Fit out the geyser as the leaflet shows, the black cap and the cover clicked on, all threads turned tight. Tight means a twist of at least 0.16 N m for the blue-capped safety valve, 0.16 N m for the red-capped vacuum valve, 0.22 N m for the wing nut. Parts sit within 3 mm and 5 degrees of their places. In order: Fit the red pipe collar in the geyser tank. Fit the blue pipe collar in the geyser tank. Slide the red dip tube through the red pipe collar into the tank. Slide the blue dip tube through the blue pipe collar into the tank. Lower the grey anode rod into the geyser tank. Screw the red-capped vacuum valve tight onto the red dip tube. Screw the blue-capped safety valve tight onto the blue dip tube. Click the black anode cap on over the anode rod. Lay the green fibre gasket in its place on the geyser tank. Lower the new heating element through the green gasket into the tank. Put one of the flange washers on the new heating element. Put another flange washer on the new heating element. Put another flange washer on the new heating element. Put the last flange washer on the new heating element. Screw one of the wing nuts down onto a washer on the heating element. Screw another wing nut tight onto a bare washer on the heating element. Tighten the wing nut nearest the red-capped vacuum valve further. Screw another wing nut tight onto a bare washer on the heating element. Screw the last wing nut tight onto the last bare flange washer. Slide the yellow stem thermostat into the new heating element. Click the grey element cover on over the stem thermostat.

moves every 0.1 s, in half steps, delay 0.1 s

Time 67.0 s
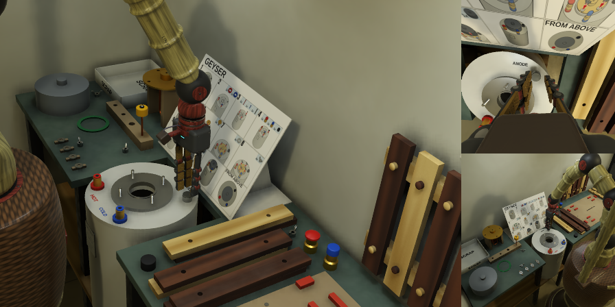C533 R489726566501600500565499424030e433572541

R569468429
R575476423
R580482427
R585484436
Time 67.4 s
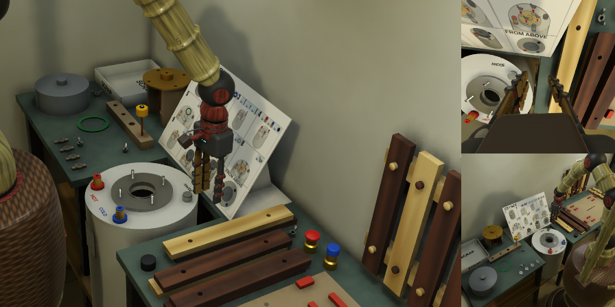C533 R503720551500600500565500424048e437571533

R590486444
R595486453
R599486462
R601488470
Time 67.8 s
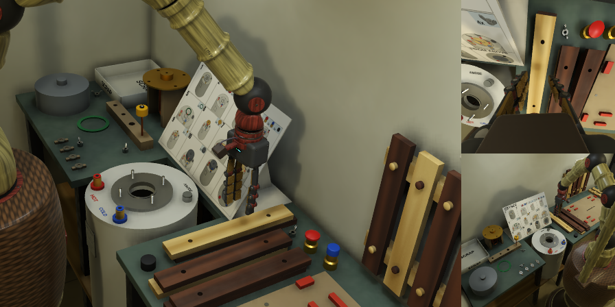C533 R523718540500600500565500424048e446575527

R605490475
R604492478
R602496479
R599502481
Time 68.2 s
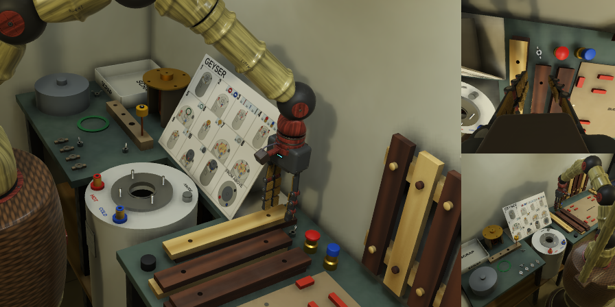C533 R545716535500600500565500424048e458585525

R584512483
R563518487
R536520494
R517516497
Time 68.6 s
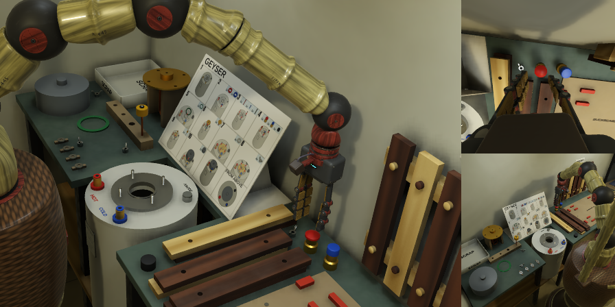C533 R562720531499600500565500424048e469598523

R504510500
R500504500
R498502501
R498502501
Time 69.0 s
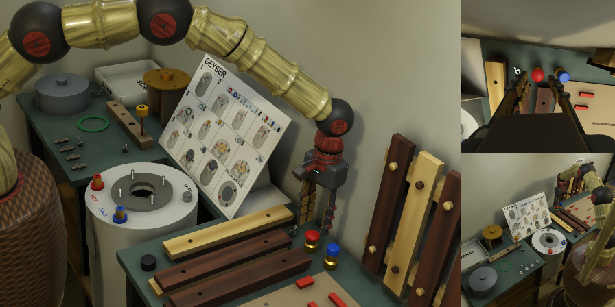C533 R563723531500600500565500424048e471601523

hold
hold
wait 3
R497496502
R495496503
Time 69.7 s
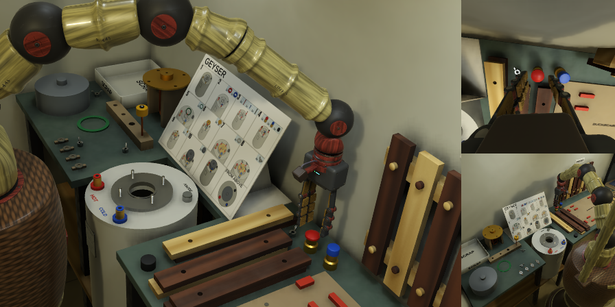C533 R563723531501600500565500424048e472601523

hold
hold
hold
R497506502
R497518502
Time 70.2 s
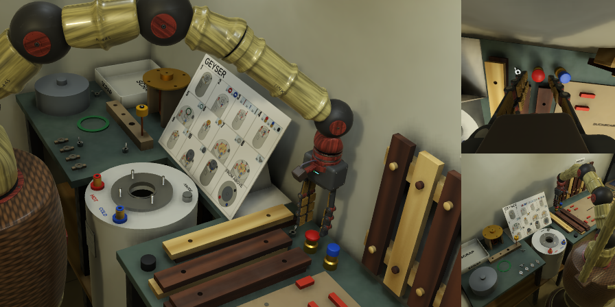C533 R563724531501600500565499424048e472602523

R497530502
R498532501
R498524501
R497514499
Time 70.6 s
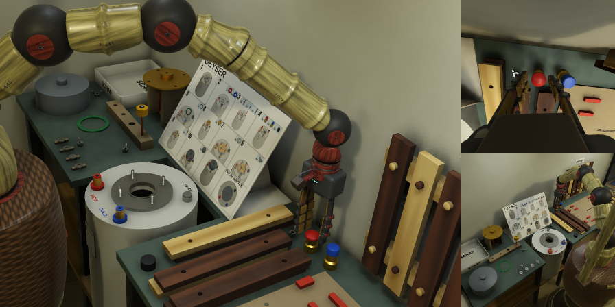C533 R563731531500600500565500424048e473606523

R496506500
R496500500
hold
R498496501500500500482
hold
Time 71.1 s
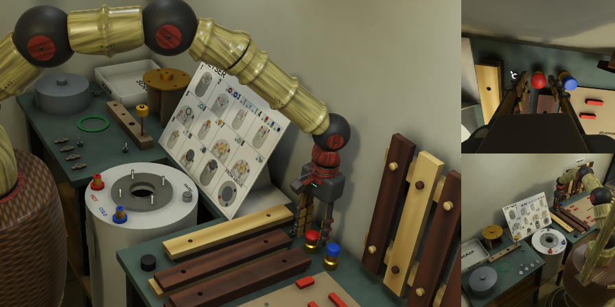C533 R563732531500600500565500424048e474606523

R496496500
hold
hold
hold
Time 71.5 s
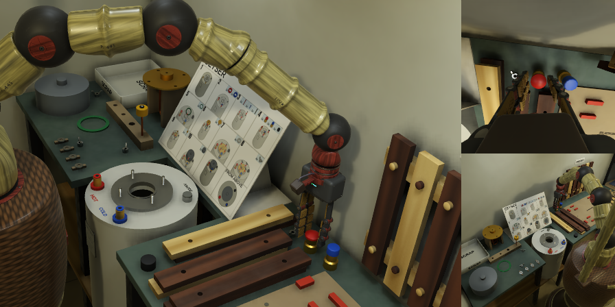C533 R563732531500600500565500424041e474606523

hold
hold
R498496501500500500494
hold
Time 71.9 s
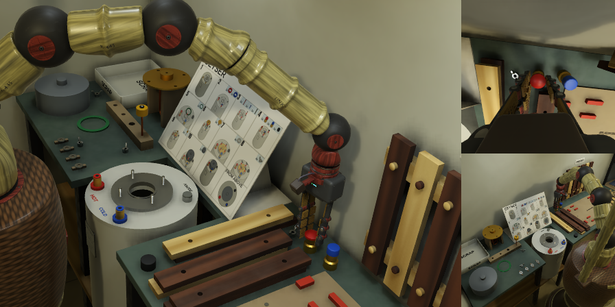C533 R563732531500600500565500424034e474606523

hold
hold
hold
hold
R497476499
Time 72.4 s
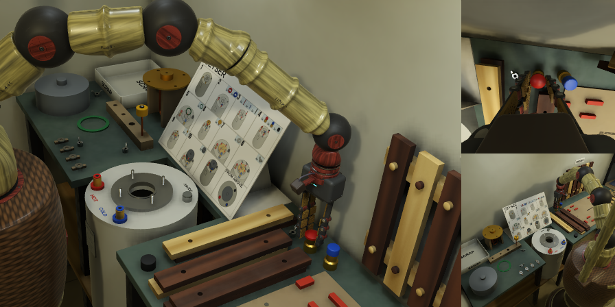C533 R563732531500600500565500424034e474607523

R494456501500496500500
R479436508500476500500
R456436516500454500500
R428446524500436500500
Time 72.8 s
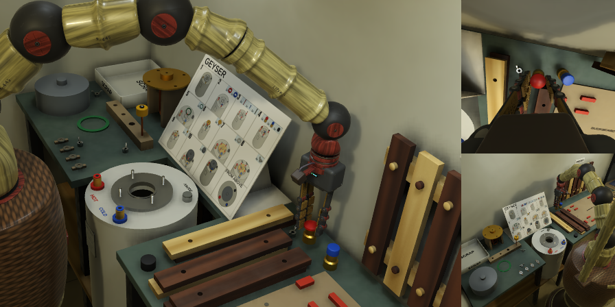C533 R561723532500600500573500432034e471601523

R406464530500428500500
R395474535500428500500
R393478533499432503500
R392482534499436503500
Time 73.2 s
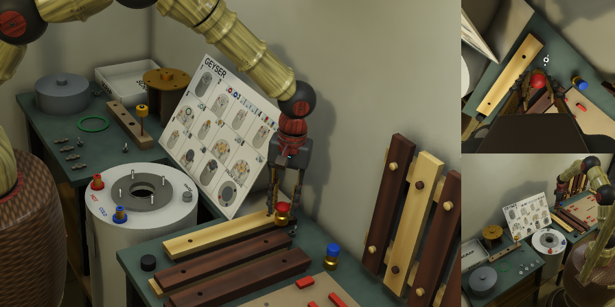C533 R541716539502600500597498476034e459585526

R395486535499438503500
R393486536501438502500
R392486534501440502500
R392488534499442503500
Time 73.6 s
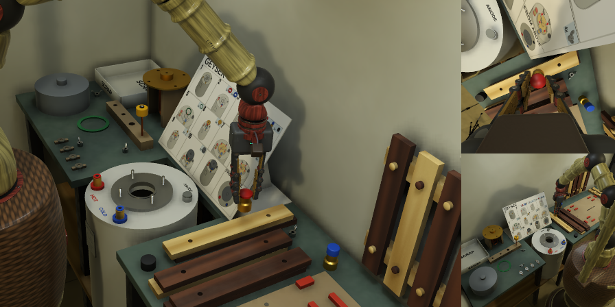C533 R519714546501600500598499522034e445574529

R392488534499442503500
R393488533501442502500
R392488531501442502500
R395488532499442503500
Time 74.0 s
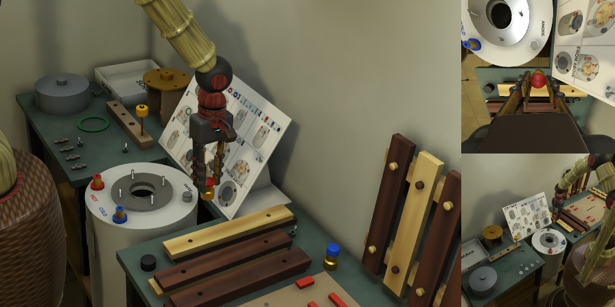C533 R497712553501600500580499560034e431566532

R393490533499442503500
R393490533501440502500
R395490532501440502500
R395490532502442503500
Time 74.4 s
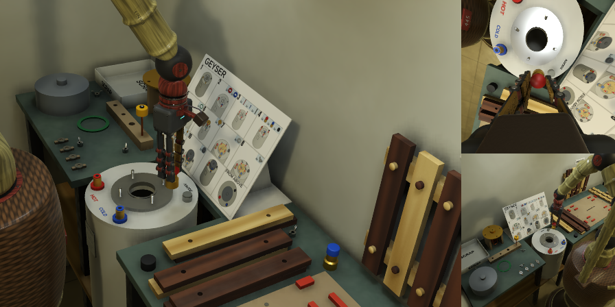C533 R472711562501600499542500591034e413559533

R395492532502440503500
R395494532499438503500
R393498533499438503500
R395502532501438502500
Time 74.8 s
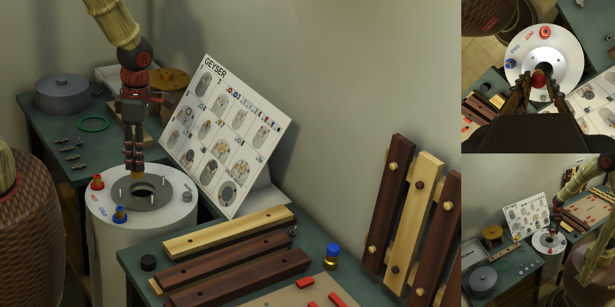C533 R452710568501600499504501600034e404556534

R399504530502438503500
R414508528502442503500
R433512521502452503500
R456516513501466502500
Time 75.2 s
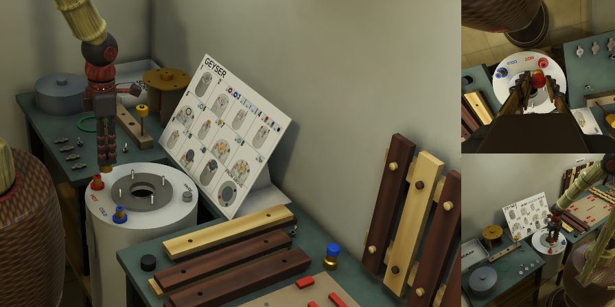C533 R431713575501600499458501591034e394554535

R475514506501478502500
R488510503501486502500
R496506500501492502500
hold
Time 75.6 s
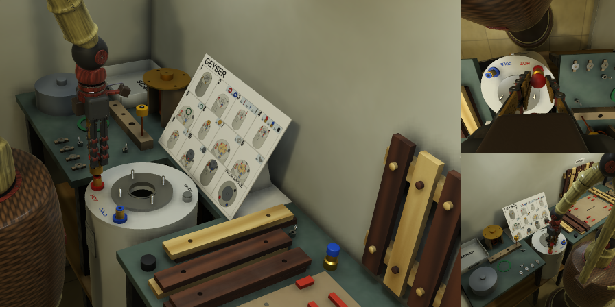C533 R428715576500600500448501585034e394555536

R499500498500498500500
hold
hold
hold
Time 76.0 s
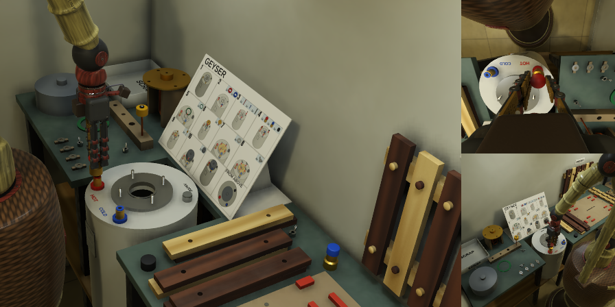C533 R428716577500600499447501584034e395556537

hold
hold
R501498494
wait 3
R501498497
R502500496
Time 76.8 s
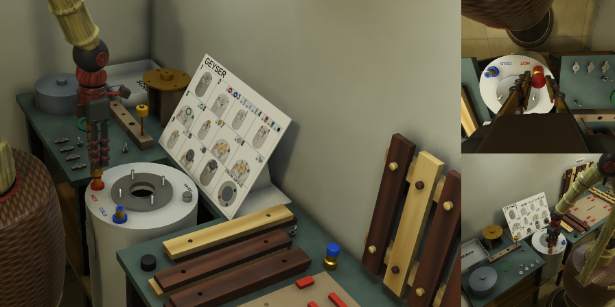C533 R428716576500600499447501585034e395556537

R502502496
R501502497
R499502498
R499502498
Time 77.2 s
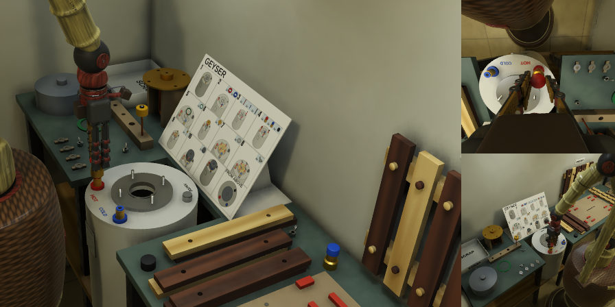C533 R428717576500600499447501585034e396557538

R499504498
R499506498
R499506498
R499504498502500499500
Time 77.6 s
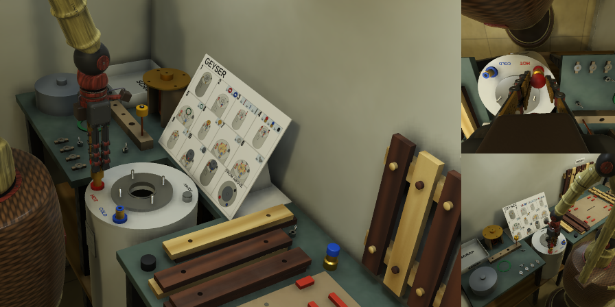C533 R428719576500600499447501585034e397558540

R499504498
R498502497500508500500
R501500497500550500500
R501500497500594500500
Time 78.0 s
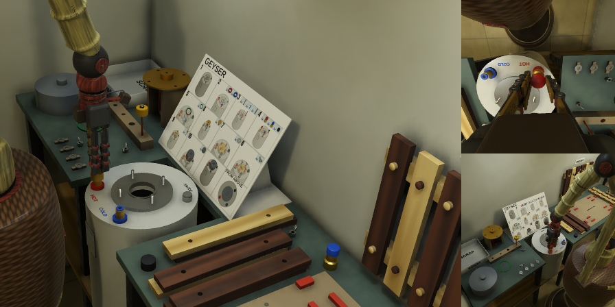C533 R428720576500600500451500587034e398558540

R501500497500618500500
R501500497500622500500
R501500497500624500500
R501500497502624499500
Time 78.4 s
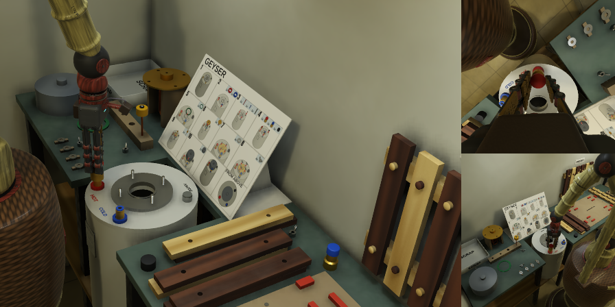C533 R428720576500600500532500595034e398558540

R501500497499624498500
R501500497499624498500
R501500497501624497500
R502500499502624499500
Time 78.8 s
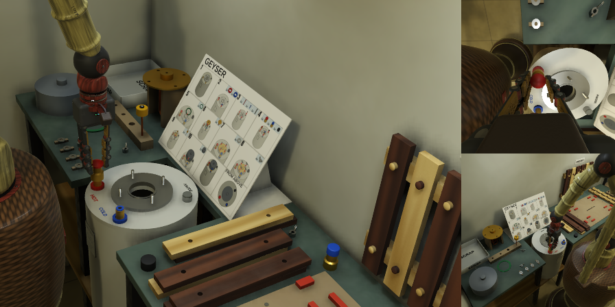C533 R428720576500600500594500535034e398558540

R502500499502624499500
R502500499501624497500
R502500499501622497500
R502500499501622497500
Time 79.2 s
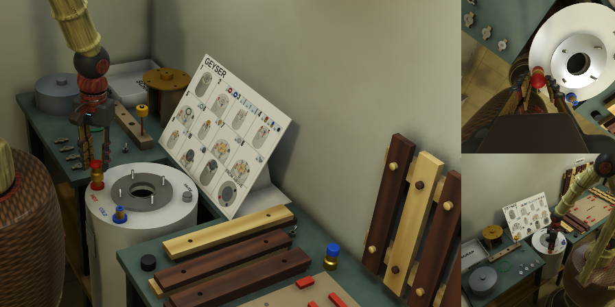C533 R428720576500600500591500459034e398558540

R502500499499624498500
R502500499499624498500
R502500499499624498500
R502500499499624498500
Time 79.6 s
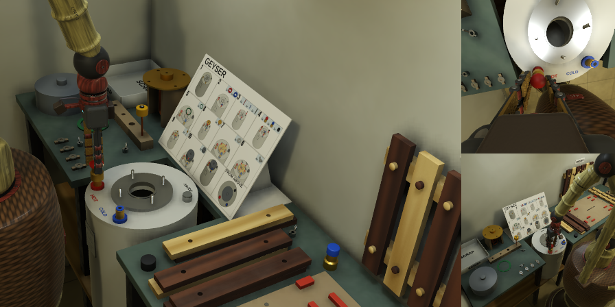C533 R428720576500600500516500401034e398558540

R502500499499624498500
R502500499499622498500
R502500499499622498500
R502500499499624498500
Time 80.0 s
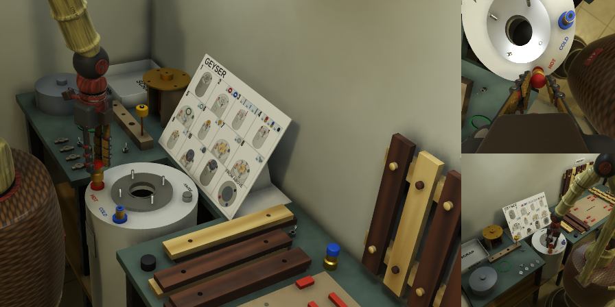C533 R428721576500600500442500419034e398558540

R502500499499624498500
R502500499500624500500
R502500499502624499500
R501500497501616497500
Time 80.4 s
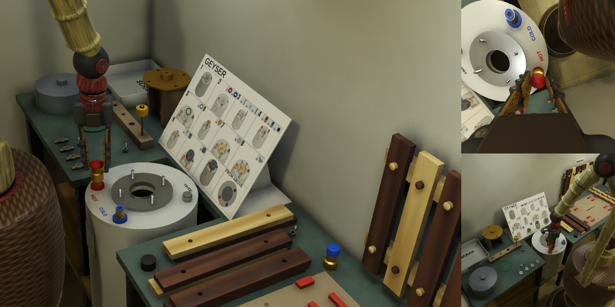C533 R428721576500600500400500494034e398558540

R501500497499574498500
R501500497500530500500
hold
hold
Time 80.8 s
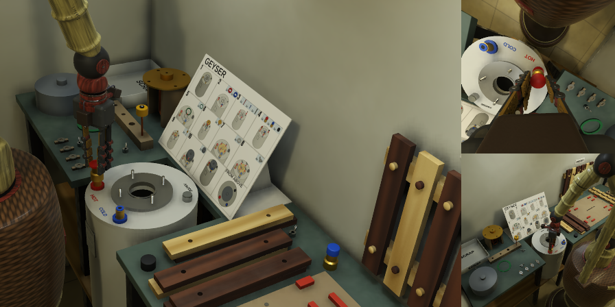C533 R428721576500600500412500547034e398558540

R501500497501500497510
R501500497501500497508
hold
R501500497500500500500
